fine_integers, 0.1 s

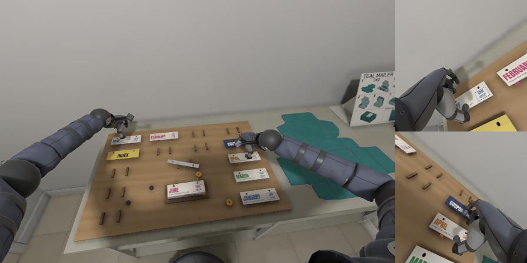R 539 -283 943, 0 0 -100, 100 -1 0, 37, tips 15 11 113, 15 82 114, 6 43 74, -10 41 65, -22 39 59. L 734 281 940, 0 0 -100, -100 0 0, 36, tips 15 -11 113, 15 -82 114, 6 -43 74, -10 -40 66, -22 -39 60. Base. Camera 129 -11 1550, 67 -9 -73, -13 -99 0
53918,-28301,94319,22255,22125,-27,3687,1511,1101,11267,1501,8233,11370,630,4343,7421,-989,4064,6548,-2160,3917,5932,73351,28134,94010,22167,-22195,14,3646,1517,-1124,11296,1504,-8212,11354,635,-4328,7403,-1006,-4026,6594,-2156,-3936,5957,0,0,0

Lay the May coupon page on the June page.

53915,-28299,94317,22255,22126,-25,3667,1525,1150,11266,1504,8229,11375,632,4351,7379,-992,4070,6495,-2139,3914,5939,73366,28132,92092,22164,-22193,7,3603,1510,-1118,11295,1507,-8207,11359,636,-4331,7348,-1007,-4023,6599,-2134,-3938,5966,-1,0,3
